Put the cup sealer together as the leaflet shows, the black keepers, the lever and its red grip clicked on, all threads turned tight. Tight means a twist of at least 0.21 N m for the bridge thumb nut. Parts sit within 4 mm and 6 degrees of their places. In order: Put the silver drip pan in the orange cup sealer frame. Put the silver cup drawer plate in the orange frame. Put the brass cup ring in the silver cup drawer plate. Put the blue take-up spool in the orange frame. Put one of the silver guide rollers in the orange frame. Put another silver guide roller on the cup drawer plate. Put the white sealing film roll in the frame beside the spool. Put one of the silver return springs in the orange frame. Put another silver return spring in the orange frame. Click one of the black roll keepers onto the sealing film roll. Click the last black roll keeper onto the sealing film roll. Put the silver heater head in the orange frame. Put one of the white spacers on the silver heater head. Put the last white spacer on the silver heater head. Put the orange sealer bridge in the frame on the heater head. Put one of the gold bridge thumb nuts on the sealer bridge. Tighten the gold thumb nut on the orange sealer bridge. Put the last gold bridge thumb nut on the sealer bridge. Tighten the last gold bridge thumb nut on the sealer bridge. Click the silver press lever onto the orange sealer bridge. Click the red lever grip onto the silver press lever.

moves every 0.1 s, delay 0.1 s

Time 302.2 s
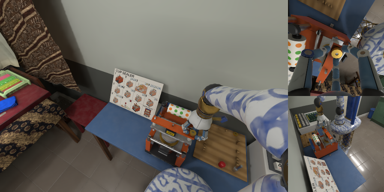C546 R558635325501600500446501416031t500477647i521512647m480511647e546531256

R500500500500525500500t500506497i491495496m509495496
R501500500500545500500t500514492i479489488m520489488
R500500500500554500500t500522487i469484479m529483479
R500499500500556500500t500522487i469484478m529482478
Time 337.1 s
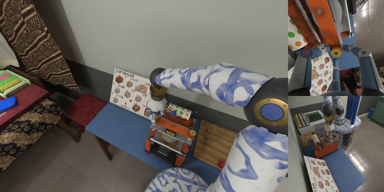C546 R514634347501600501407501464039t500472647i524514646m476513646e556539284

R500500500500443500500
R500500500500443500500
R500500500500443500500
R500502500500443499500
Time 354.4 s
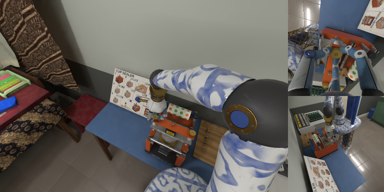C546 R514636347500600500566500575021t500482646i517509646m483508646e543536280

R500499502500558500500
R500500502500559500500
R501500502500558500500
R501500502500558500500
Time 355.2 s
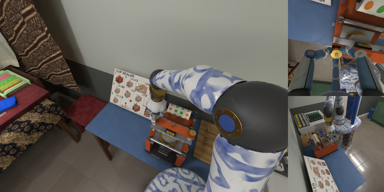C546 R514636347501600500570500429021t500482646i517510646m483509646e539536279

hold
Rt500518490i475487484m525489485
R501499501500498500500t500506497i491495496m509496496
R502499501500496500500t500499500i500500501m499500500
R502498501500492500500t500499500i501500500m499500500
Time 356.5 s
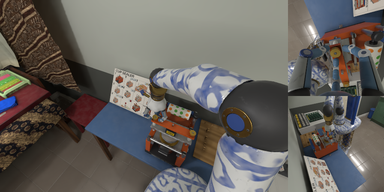C546 R514634347501600501591499542040t500473647i524514647m475514647e541536279

R500500500499444500500
R500500500499444500500
R500500500500443500500
R500500500500443500500e509501503
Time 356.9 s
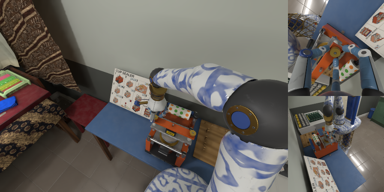C546 R514635347501600500528499596040t500472647i524514647m475514647e543536280

R501500500500443500500
R501500500500444500500
R500500499500444500500
R499500499499444500500
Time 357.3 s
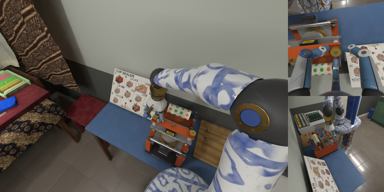C546 R514635347500600501455499589040t500472647i524514647m475514647e546536281

R500500500499444500500
R500500501500443500500
R500500500500443500500
R500501500500444500500
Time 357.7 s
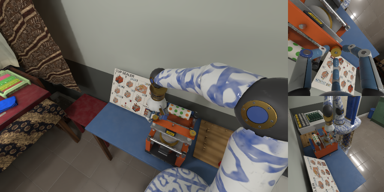C546 R514635347500600500401500514040t500472647i524514647m475514647e549537282

R500503500500448500500
R500503500500467500500
hold
hold
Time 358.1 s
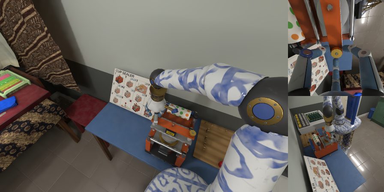C546 R514636347500600500411500454040t500472647i524514647m475514647e553538284

hold
Rt500506500i495497500m505498500
R501500500500502500500t500511500i490495500m510495500
Rt500512500i490494500m510494500
R500500500500506500500t500502499i497499499m502499499
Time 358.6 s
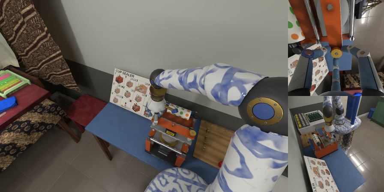C546 R514636347500600500410500456030t500478647i520512647m479512647e553538284

R500500500500525500500t500509494i486492491m511493492
R500500501500545500500t500518489i475486483m522487484
R500499501501554500500t500520488i473485481m524486483
R500499501501556500500t500521488i471486480m525485483
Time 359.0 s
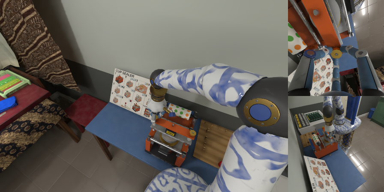C546 R514636347500600500400500490023t500481646i519509646m484510645e551538284

R499498501500556500500i470487480
R499498501500556500500m524484483
R500498502501557500500i470488481
R500498502501556500500
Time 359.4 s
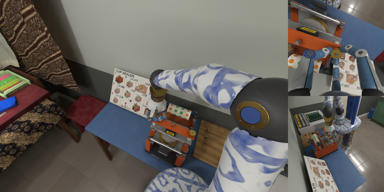C546 R514636347500600500420500560022t500482645i519508645m484510645e547537282

R500498502500556500500
R500498502500556500500
R500498502501557500500
R500498502501557500500
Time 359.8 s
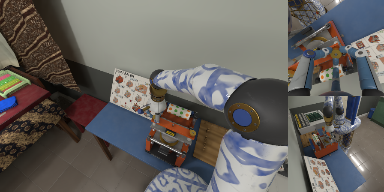C546 R514636347501600500502500600022t500481645i517508645m483509645e544536281

R501498502501556500500
R501498502501556500500
R501498502500556500500t500522488i473488482
R501498502500556500500
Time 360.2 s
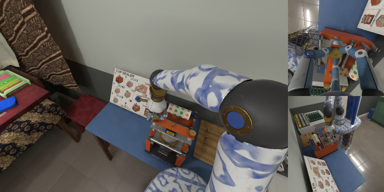C546 R514636347500600500569500572022t500481645i517508645m483508645e541536280

R501498502501556500500
R501498502501555500500e499500498
R501498502500545500500i471491482m525483482
R501498502500532499500
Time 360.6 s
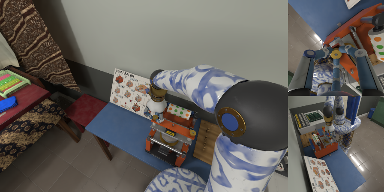C546 R514636347500600500599500487022t500482645i518506645m485512645e540536279

R501498501501517499500i469494482m522478482
R501498501501507500500
Ri468495481m521476482
hold
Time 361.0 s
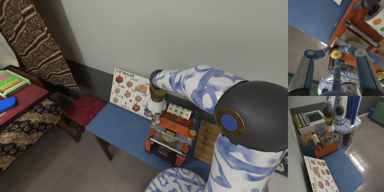C546 R514636347500600500591500458022t500482645i519505645m486514645e539536279

Ri468496481m520475482
hold
R501498501500502500500
R501498501500511500500i468495481m520474481
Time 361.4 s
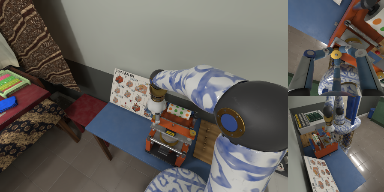C546 R514636347500600500591500457022t500482645i518508645m485513645e539536279

R501498502500521500500
R501498502500524500500i473490483m520474482
R501498502500523500500
R501498502500515499500i473489483m519473481
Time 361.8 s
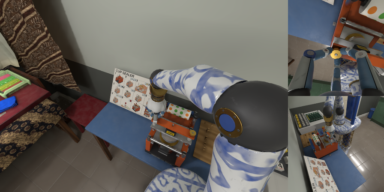C546 R514636347500600500576500435022t500482645i515511645m485513645e539536279

hold
R501498502501502500500
Ri473490484m519471481
hold
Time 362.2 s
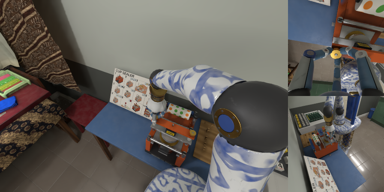C546 R514636347500600500570500429022t500481645i515511645m485514645e538536279

hold
R501499502t500511495i486495493m511484492
Rt500499500i499500500m501500500
Ri500501500m499500500
R501496502t500499500i501501500m498500500
R501485501t500498500i501501500
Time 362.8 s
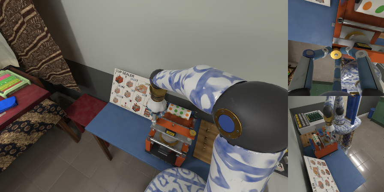C546 R514636347500600501570500428027t500479646i516511645m483516646e538536279

R502475501t500498500i502501500m499499499
R510478501t500493500i506503500m494500499
R521487503i507503501m493500501
R535497504t500495501i506502501m494500501
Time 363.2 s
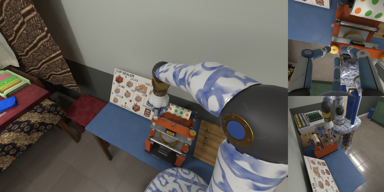C546 R517627348500600501569500428034t500475646i520513645m480515645e539535275

R546505502499499500500i504501501
R551510500499495500500t500498501m498500501
R551512498500491500500t500499500
R551514495500489499500
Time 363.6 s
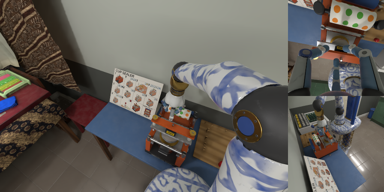C546 R537630349500600500573500432042t500471647i525515646m475515647e543534274

R550514492500488499500
R549515491500488499500
R549516489500487500500
R548516487500485500500
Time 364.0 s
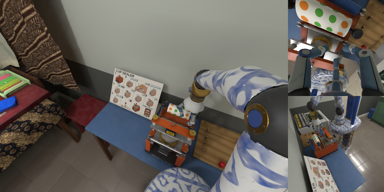C546 R556636346500600500583500444043t500470646i525515646m475515647e548534275

R547516485500485499500
R547516483500485499500
R546516482500484499500
R545517480500484500500
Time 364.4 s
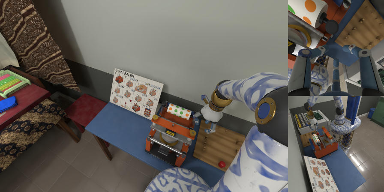C546 R580644339500600500594500467043t500470646i525515646m475515647e554535276

R544518478500484500500
R544518477500484499500
R543518475500485499500
R542518473500486499500
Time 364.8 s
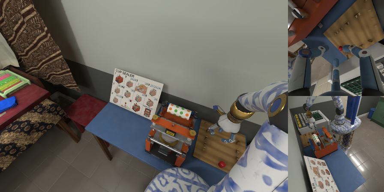C546 R600652329500600499600500490043t500470646i525515646m475515647e562537278

R540518472500486499500
R538519471500486500500
R537520470500487500500
R536521468500489499500
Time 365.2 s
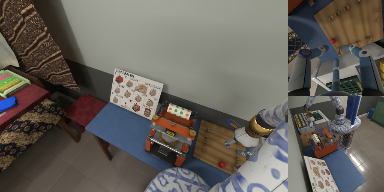C546 R615659318500600500600500509043t500470646i525515646m475515647e572540279

R532523468500491499500e529510493
R525525472500494499500
R518527478500497499500
R509526489
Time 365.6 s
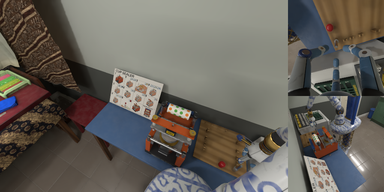C546 R630672304500600500597500523043t500470646i525515646m475515647e585545277

R503522496500500500500
R500513499
hold
hold
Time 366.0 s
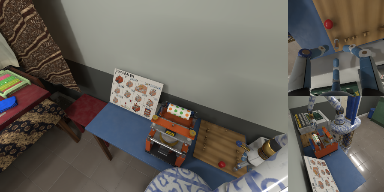C546 R632679302500600500597500524043t500470646i525515646m475515647e591550278

hold
hold
R500506501t500505500i496497500m505497500
R501513503
R501517502t500505500i496497500m505496499
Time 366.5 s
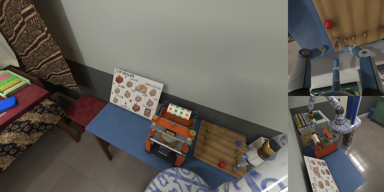C546 R632680302500600500597500524041t500472646i524514646m476515647e592551279

R500519500t500505500i496498500m505496499
R499521500t500505500i496498500m505497500
R500521500t500505500i496498500m504498500
R500517500t500505500i496498500m504498500
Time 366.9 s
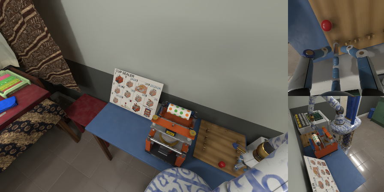C546 R632689303500600500597500524027t500479646i519511647m482510646e597556282

R500512500t500505500i496498500m504497500
R500506500t500505500i496497500m504497500
Rt500505500i496497500m504497500
Rt500505500i496497500m505498500
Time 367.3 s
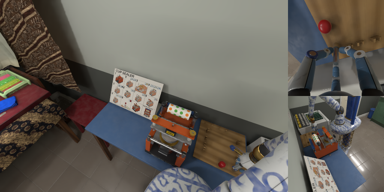C546 R632695303500600500597500524016t500485647i515509647m486508647e599560284

Rt500503500i495498500m505498500
Rt500504498i494497497m506497497
Rt500514492i483490488m517490488
Rt500522486i473484478m527485478
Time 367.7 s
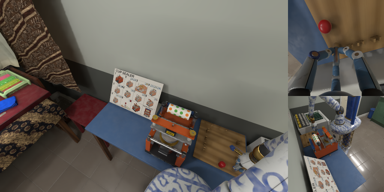C546 R632694303500600500597500524010t500488647i512507648m489506647e599560284

Rt500522486i473484479m527485479
R500497500t500517490i479488485m520488485
R500485501t500516491
R498472502
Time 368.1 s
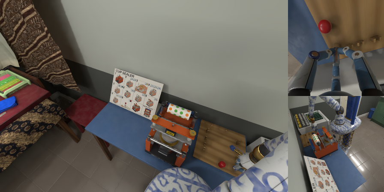C546 R632694303500600500597500524007t500489646i511506646m491506646e599559284

R490462509
R481459516500500500500t500519489i476486483m523486483
R474459521t500521487i474485480m526485480
R470460523t500523485i471483477m528483476
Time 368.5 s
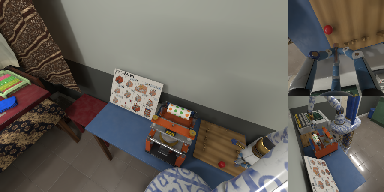C546 R628679307501600500597499524007t500489646i511506646m490506646e589549281

R467462523
R465464522
R463464522
R462465521
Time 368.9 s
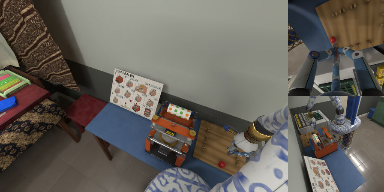C546 R614662316501600500597499524007t500489646i511506646m491505646e572540278

R460467520
R459467519
R458467517
R457469516
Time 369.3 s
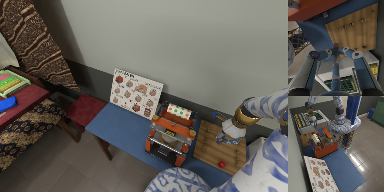C546 R596647325501600500597499524007t500489646i511506646m491505646e560534271

R455470516
R455470515
R454471513
R453473511
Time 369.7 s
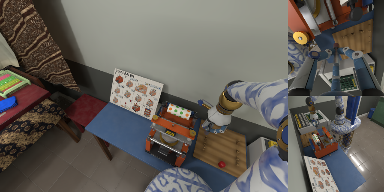C546 R579635330501600500597499523007t500489646i511506646m491505646e551532264

R451474510
R450475509
R450478506
R450481504
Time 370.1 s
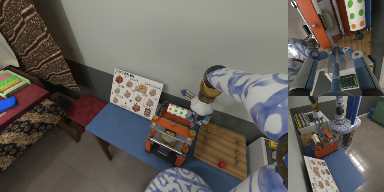C546 R556622335501600500597499523007t500489646i511506646m491505646e547531259

R457487502
R468496500
R482506499
R494512499
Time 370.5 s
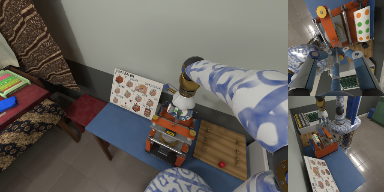C546 R538617336501600500597499523007t500489646i511506646m491505646e544531258

R499509500
R500503500
hold
hold
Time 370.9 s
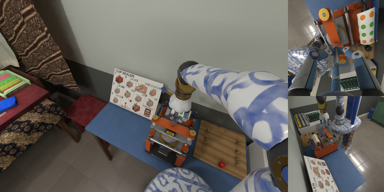C546 R536620336501600500597499523007t500489646i511506646m491505646e544531259

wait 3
R499501500
R499503500
R499506500
R500508500
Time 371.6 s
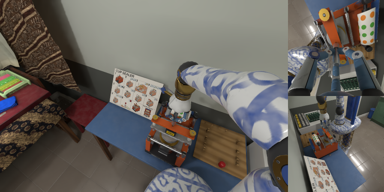C546 R536621336500600500597500523007t500489646i511506646m491505646e544531259

R500509500
R500510500
R500509499
R500508500
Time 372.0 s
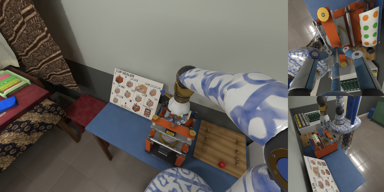C546 R535625336500600500597500523007t500489646i511506646m491505646e545531261

R500508500m527482477
R500509500
R500510500
R500511500m528484477
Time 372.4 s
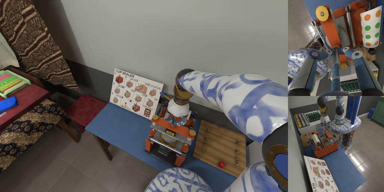C546 R535628336500600501597499523007t500490645i511506645m490505645e545531262

hold
hold
R500507501
R500503501
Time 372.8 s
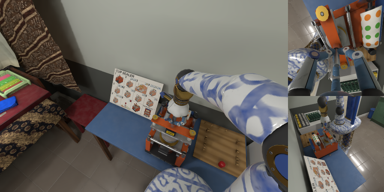C546 R535628336500600501597499523007t500490645i511507645m491506645e545531262

R500500501
R500497500
R500496500
R500496501
